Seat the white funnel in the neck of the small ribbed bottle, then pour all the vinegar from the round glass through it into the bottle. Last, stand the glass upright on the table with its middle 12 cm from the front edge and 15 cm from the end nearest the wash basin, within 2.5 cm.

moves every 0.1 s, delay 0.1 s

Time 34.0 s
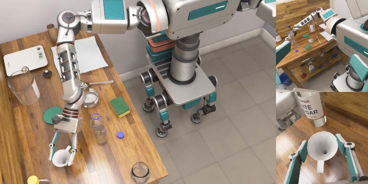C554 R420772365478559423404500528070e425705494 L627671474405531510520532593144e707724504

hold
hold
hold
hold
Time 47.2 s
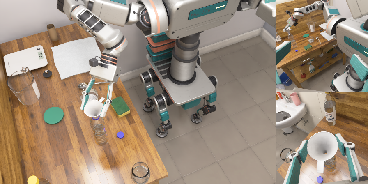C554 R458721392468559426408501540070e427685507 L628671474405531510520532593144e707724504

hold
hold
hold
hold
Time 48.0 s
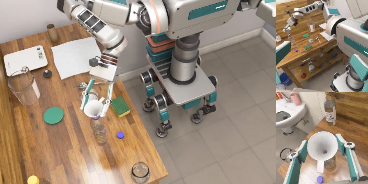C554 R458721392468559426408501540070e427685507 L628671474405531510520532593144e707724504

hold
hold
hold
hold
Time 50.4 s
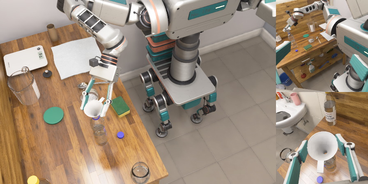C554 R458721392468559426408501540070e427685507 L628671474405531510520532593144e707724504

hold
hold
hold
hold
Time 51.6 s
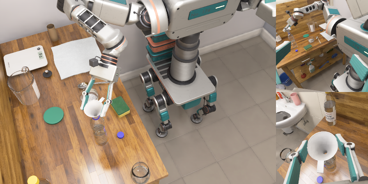C554 R458721392468559426408501540070e427685507 L628671474405531510520532593144e707724504

hold
hold
hold
hold
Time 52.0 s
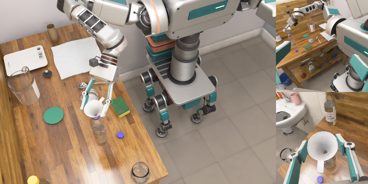C554 R458721392468559426408501540070e427685507 L628671474405531510520532593144e707724504

hold
hold
hold
hold
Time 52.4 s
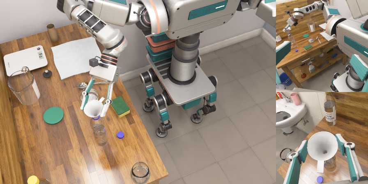C554 R458721392468559426408501540070e427685507 L628671474405531510520532593144e707724504

hold
hold
hold
hold
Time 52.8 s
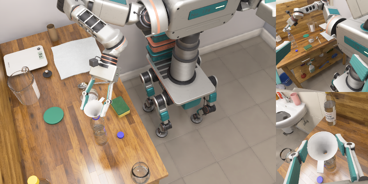C554 R458721392468559426408501540070e427685507 L628671474405531510520532593144e707724504

hold
hold
hold
hold
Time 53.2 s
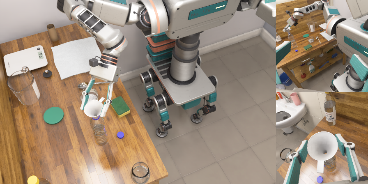C554 R458721392468559426408501540070e427685507 L628671474405531510520532593144e707724504

hold
hold
hold
hold
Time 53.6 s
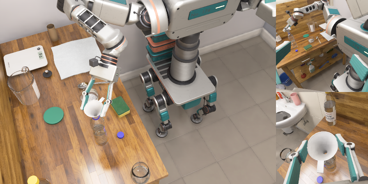C554 R458721392468559426408501540070e427685507 L628671474405531510520532593144e707724504

hold
hold
hold
hold
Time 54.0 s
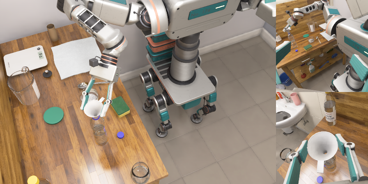C554 R458721392468559426408501540070e427685507 L628671474405531510520532593144e707724504

hold
hold
hold
hold
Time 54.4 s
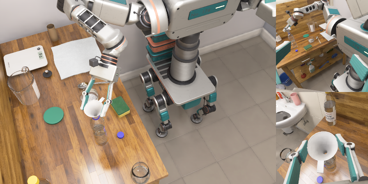C554 R458721392468559426408501540070e427685507 L628671474405531510520532593144e707724504

hold
hold
hold
hold
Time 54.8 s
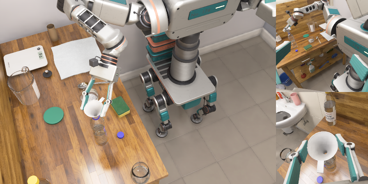C554 R458721392468559426408501540070e427685507 L628671474405531510520532593144e707724504

hold
hold
R500501500500500500536
hold
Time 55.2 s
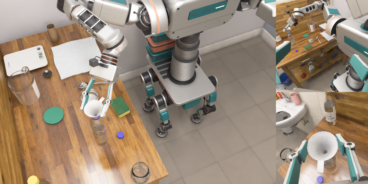C554 R458721392468559426408501540070e427685507 L628671474405531510520532593144e707724504

hold
hold
R500499500
hold
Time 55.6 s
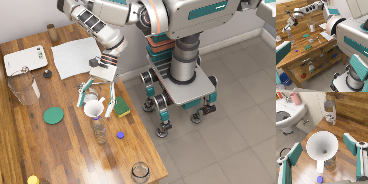C554 R458721392468559426408501540106e427685507 L627671474405531510520532593144e707724504

R500498501
R501495504
R504488509
R509477517
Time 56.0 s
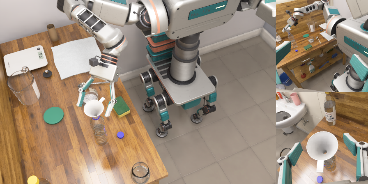C554 R458720393468559426408501540107e427685508 L627671474405531510520532593144e707724504

R517468521
R531464519
R545468511501499500500
R554478498e515483458
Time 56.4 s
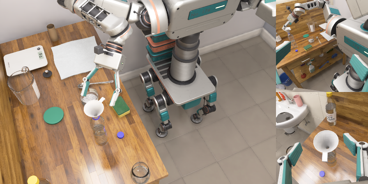C554 R467709399468559426408501540107e430679508 L627671474405531510520532593144e707724504

R558489488
R560497481501498499500e528472449
R561500477
R562506474501497499500
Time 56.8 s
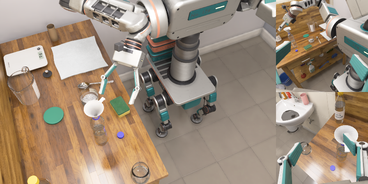C554 R483706395468560427408500540107e435674496 L627671474406531510520531593144e707724504

R562514470501497499500
R555528465501496499500
R545539463501496499500
R531549463501496499500
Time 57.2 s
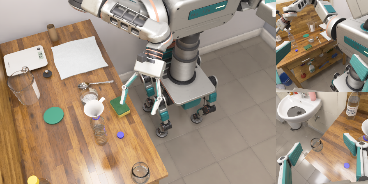C554 R504713384470561427407499537107e452661476 L628671474406531510520531593144e707724504

R519556464500496499500
R507562466500496498500
R499565468500496498500
R494566469
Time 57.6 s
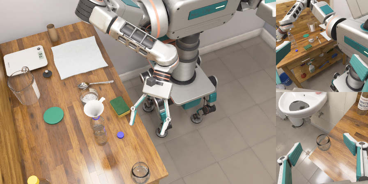C554 R508732373473562426406500534107e457667464 L628671474406531510520532593144e707724504

R491565470501497499500
R491562472
R491556475500498500500
R492545481
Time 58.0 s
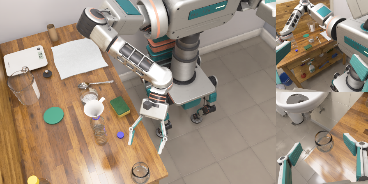C554 R506752363475563427405500532107e458676455 L627671474406531510520532593144e707724504

R494532486
R496519492500499500500
R498509496
hold
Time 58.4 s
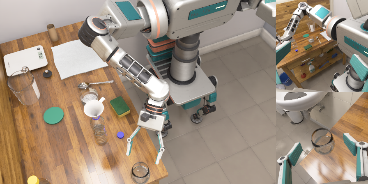C554 R504760360476563426405500531107e459680452 L627671474406531510520532593144e707724504

hold
hold
hold
hold
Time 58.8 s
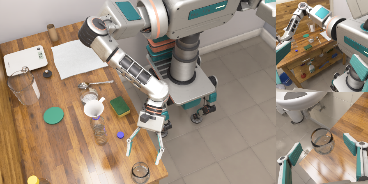C554 R504760360476563426405500531107e459680452 L627671474405531510520532593144e707724504

hold
hold
hold
hold
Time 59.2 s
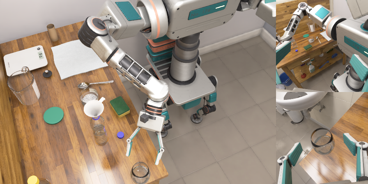C554 R504760360476563426405500531107e459680452 L627671474405531510520532593144e707724504

hold
hold
hold
hold
